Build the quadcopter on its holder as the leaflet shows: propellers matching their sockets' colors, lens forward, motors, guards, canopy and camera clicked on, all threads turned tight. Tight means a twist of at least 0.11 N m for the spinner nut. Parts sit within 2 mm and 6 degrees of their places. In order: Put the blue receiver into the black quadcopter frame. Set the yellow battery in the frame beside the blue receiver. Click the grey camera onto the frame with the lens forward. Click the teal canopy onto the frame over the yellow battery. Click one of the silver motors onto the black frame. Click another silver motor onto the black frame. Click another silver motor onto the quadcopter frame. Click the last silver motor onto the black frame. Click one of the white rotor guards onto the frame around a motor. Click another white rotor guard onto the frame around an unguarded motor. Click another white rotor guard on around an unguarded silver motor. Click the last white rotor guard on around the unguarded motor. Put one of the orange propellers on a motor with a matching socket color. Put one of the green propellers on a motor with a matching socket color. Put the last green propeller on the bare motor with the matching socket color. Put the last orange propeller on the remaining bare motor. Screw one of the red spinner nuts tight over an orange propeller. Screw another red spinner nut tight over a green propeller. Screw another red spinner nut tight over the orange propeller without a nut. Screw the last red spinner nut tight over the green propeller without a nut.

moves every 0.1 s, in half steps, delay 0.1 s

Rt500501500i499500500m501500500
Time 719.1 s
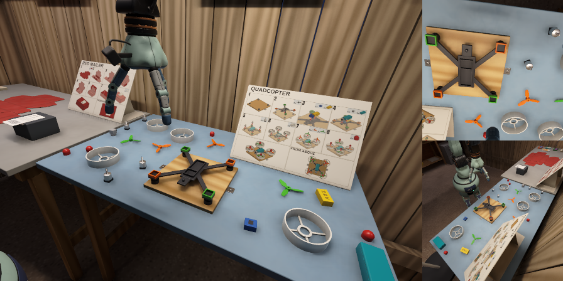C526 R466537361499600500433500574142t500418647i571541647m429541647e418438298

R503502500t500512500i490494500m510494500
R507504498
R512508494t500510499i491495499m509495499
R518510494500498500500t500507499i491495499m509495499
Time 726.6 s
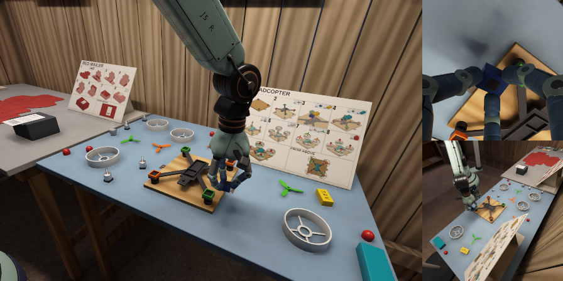C526 R512579353501600500406501533024t500480646i518509646m482509646e457459320

R424498573500508503500
R428498568500508503500
R440502557502508501500
R455504544
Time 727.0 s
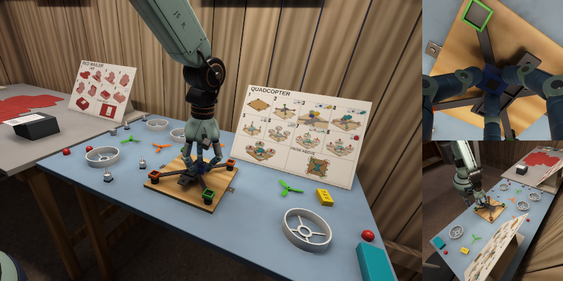C526 R496579368500600499408501539024t500480646i518509646m482509646e449457325

R469504529502502501500
R481504518502502501500
R488504511
R495504506
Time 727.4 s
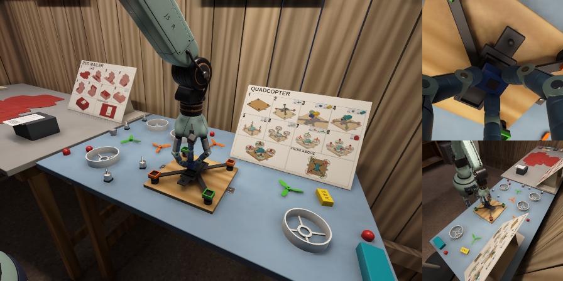C526 R490580374500600500409500541024t500480646i518509646m482509646e447457328

hold
hold
hold
R502512501501504498500
R502522501500506497500
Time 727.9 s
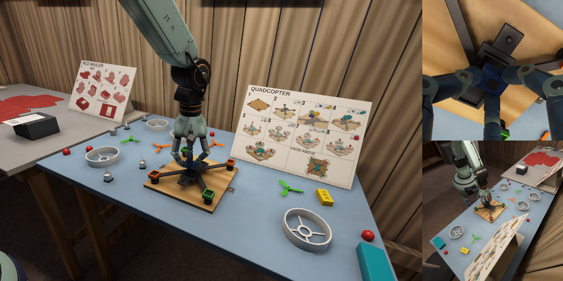C526 R490580375500600500409500541024t500480646i518509646m482509646e447457328

R502520501500504497500
R502512501
R500510500501502498500
R500510500
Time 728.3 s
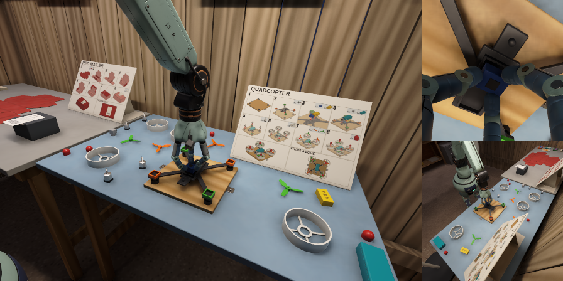C526 R490584375502600500410501544024t500480646i518509646m482509646e448459330

R500510500
R498510499
Ri488495495m512495495
hold
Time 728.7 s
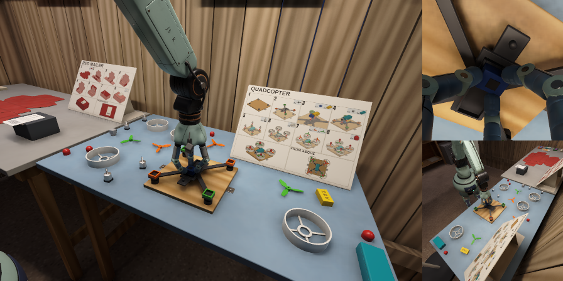C526 R490586375502600501410502544024t500480646i518509646m482509646e448459331

hold
R500502500
R502504501
R500504500
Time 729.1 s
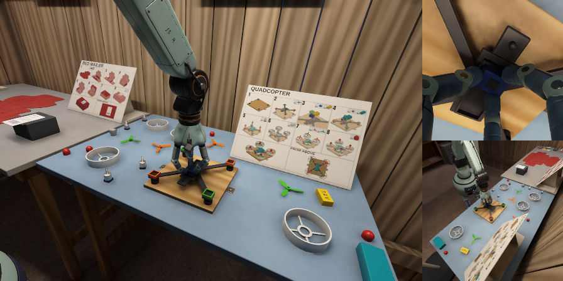C526 R490587375502600501410502544024t500480646i518510646m482510646e448459331

R500504500
hold
hold
R500504500t500504498i494497497m506497497
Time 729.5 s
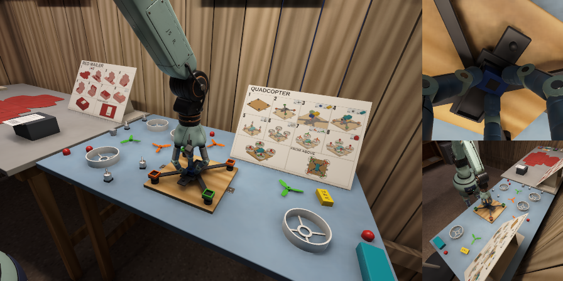C526 R490587375502600501410502544024t500480646i517510646m482510646e449460331

Rt500501500i499500500m501500500
Rt500498500i502501500m498501500
R500498500t500496500i504502500m497502500
R500488500t500494500i506504500m495504500
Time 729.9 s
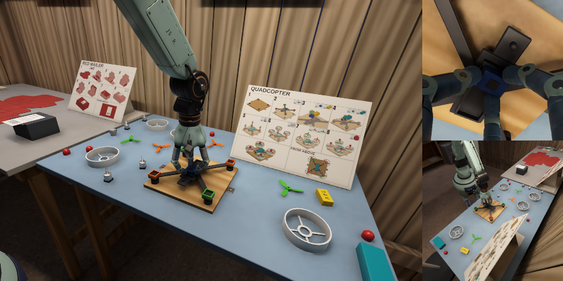C526 R490587375502600501410502544028t500478646i519510646m480510647e449460331

R500476500t500495500i506504500m495504500
R500466500i503502501m497502500
R500464500
R500472500
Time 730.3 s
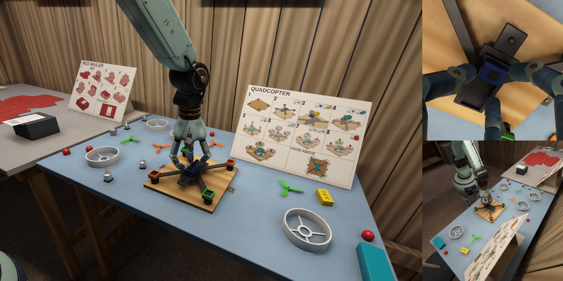C526 R490581375502600501410502544040t500473646i524514647m476514647e447458329

R500484500t500499501
hold
R500498500
hold
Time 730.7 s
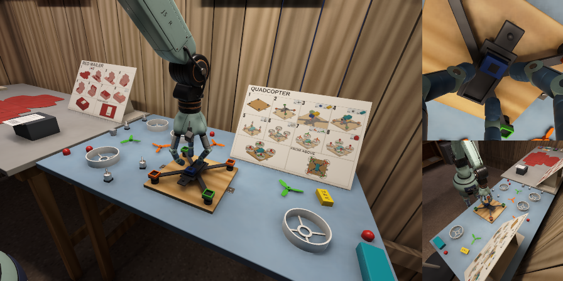C526 R490578375502600501410502544040t500472647i524514647m476514647e445456327

hold
B501499504
B505495515
B511491530
B517486546
B522483557
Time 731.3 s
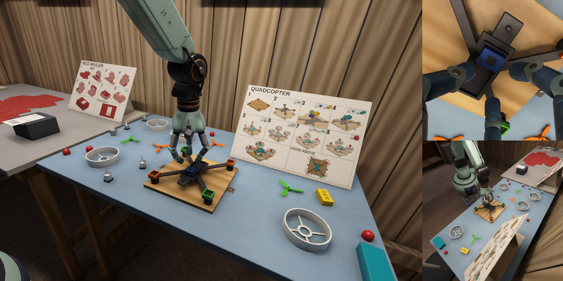C526 R489578378503600501408502540040t500472647i524514647m476514647e447456329

B524481565
B525480568
B525480567
B523482563
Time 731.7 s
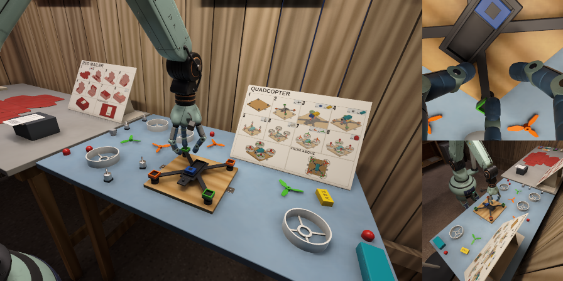C526 R485578393502600501402502522040t500472647i524514647m476514647e452456336

B519485553
B515488541
B510492526
B504497510
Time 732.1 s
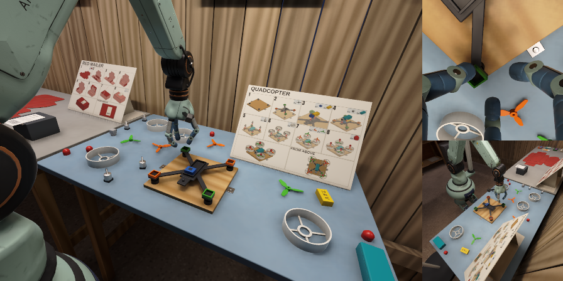C526 R478578405502600502400502505040t500472647i524514647m476514647e456456343

hold
hold
hold
hold
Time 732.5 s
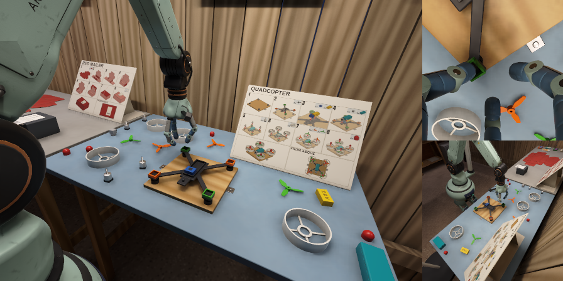C526 R477578406502600502400502504040t500472647i524514647m476514647e456456344

hold
hold
R515500494t500495500i505503500m495503500
R533500488t500493500i506504500m494504500
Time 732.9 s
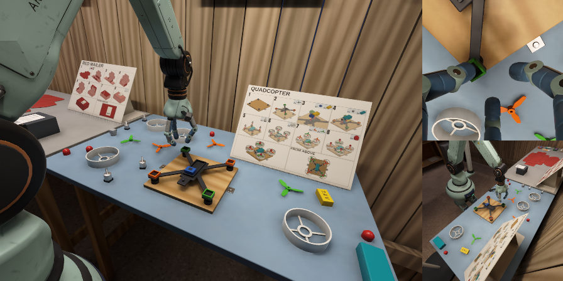C526 R477578406502600502400502504040t500472647i524514647m476514647e456456344

R551502481
R568502475500502500500
R589502468
R597504465500502500500
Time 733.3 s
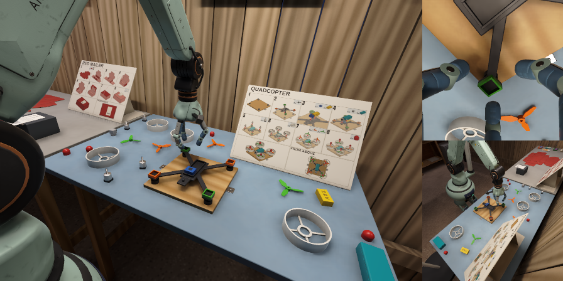C526 R488579402502600502400501504053t500465647i530517647m470518647e460456343

R601504463498504499500
R604504462
R604502462498502499500
R605502461500502500500
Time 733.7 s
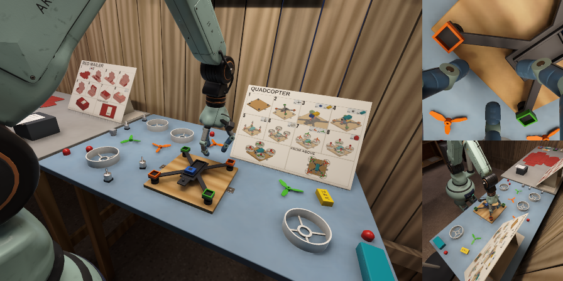C526 R510579394501600501400501506054t500465647i530518647m470518647e469458341

R604504462500504500500
R602504461
R601504463498502499500
R604504462498502499500
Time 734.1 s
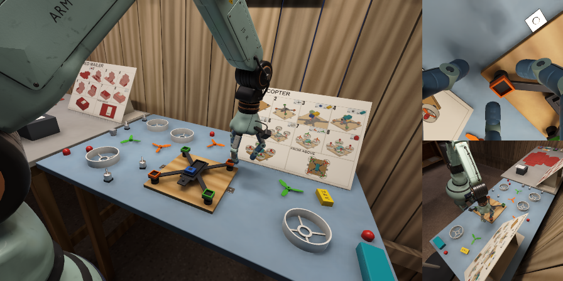C526 R533580385500600501400500508054t500465647i530518647m470518647e480463340

R604506462498504499500
R604506462
R601508463498502499500
R601510463498502499500
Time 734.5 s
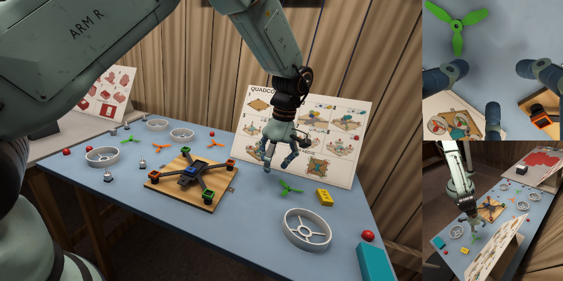C526 R556581377500600501401500510054t500465647i530518647m470518647e493472338

R601514463501504498500
R600518464501504498500
R586522469498502499500
R571524475498502499500
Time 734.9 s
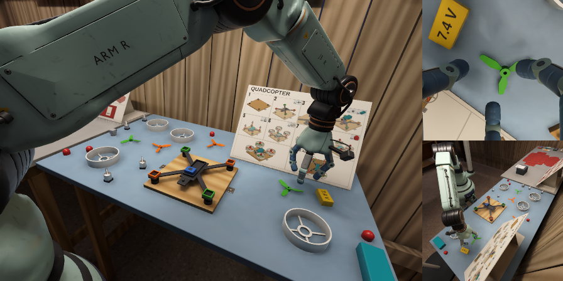C526 R578584368500600500401500512054t500465647i530518647m470518647e506485334

R551526481
R533526488
R518520494
R506510499
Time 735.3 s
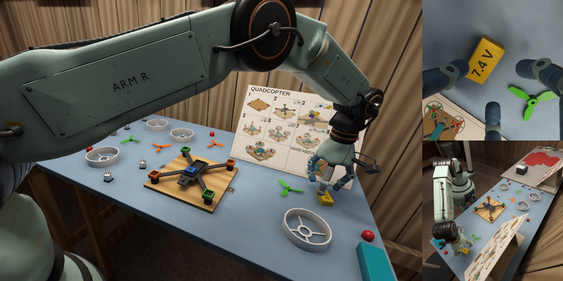C526 R590590364500600500401500513054t500465647i530518647m470518647e514497332

hold
hold
hold
R500512500500502500500
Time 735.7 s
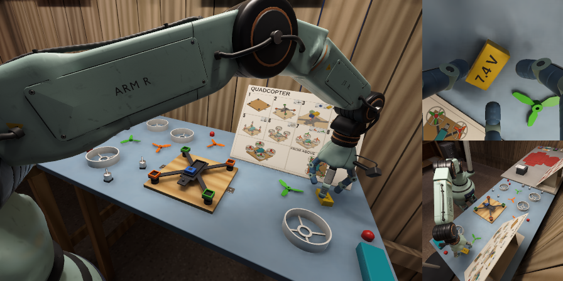C526 R591591364500600500401500513054t500465647i530518647m470518647e515498332

R500524500500504500500
R500526500
R500522500
R500514500
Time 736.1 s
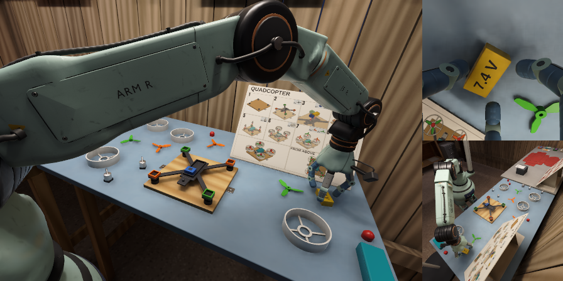C526 R591595364500600500401500515054t500465647i530518647m470518647e515500333

R500508500
hold
hold
hold
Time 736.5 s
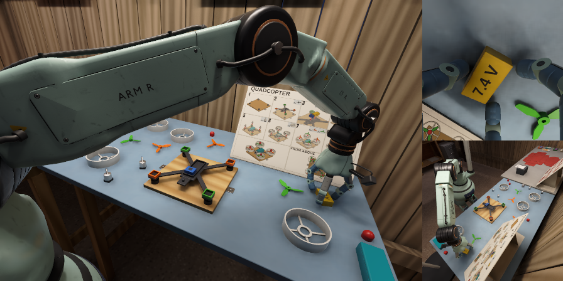C526 R591597364500600500401500515054t500465647i530518647m470518647e516501333

Rt500506500i495497500m504497500
hold
Rt500506500i495497500m504497500
Rt500506500i495497500m504497500
Rt500501500i495497500m504498500
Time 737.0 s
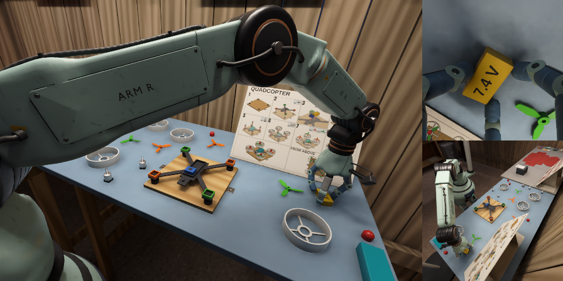C526 R591597364500600500401500515043t500471647i525515647m474515647e516501333

Ri499499500m505497500
Rm505497500
Ri501500499m505497499
Rt500504499i496497499m502498499
Rt500508497i492495497m505496497
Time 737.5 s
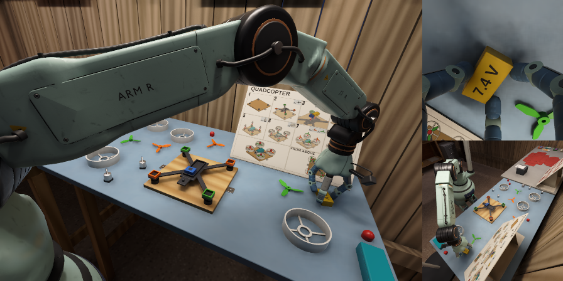C526 R591597364500600500401500515040t500470647i524514647m478514647e516501333

Rt500511496i488492495m509494495
Rt500511496i489492495m511493495
R500492500i492493496m508493496
R500478500i494492497m504494498
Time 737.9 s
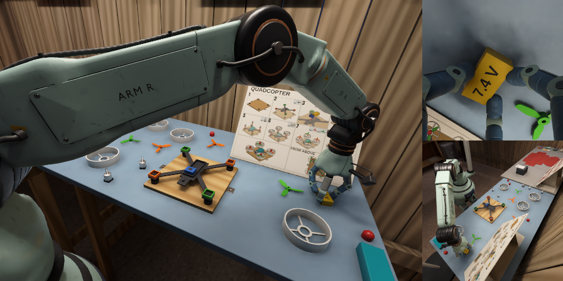C526 R591597364500600500401500515032t500471647i518513645m483513645e516501333

R492460501500502500500i496492498m501493499
R478444505500504500500
R454440510500506500500
R429446515500508500500i498491497m501493498
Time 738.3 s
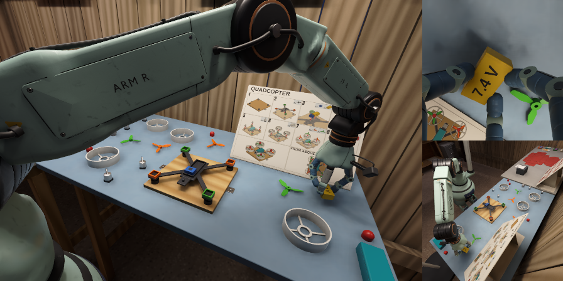C526 R589589364500600500401500516030t500471647i516513645m484512645e513495333

R410456520500508500500
R400468523499508502500
R397478523499508502500
R397486523500508503500i499491498m500493499
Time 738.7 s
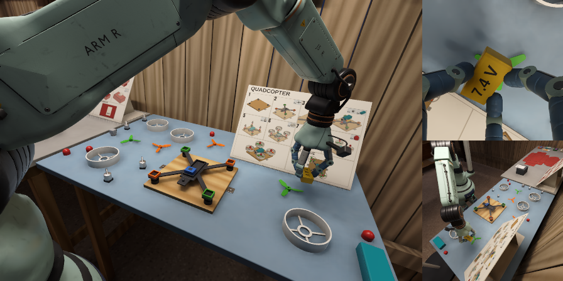C526 R570579368501600500403501522030t500471647i516512645m484511644e500476334

R395492524500508503500
R396496522499508502500
R397498523500508500500
R397500523502508501500t500512496i500491498m499493499
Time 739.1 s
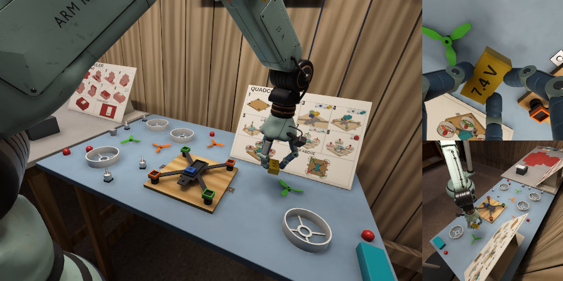C526 R547577373501600500404501529030t500470647i516511645m484511645e486464335

R395502524500508503500
R395502524499508502500
R397502523499508502500
R397504523500508503500
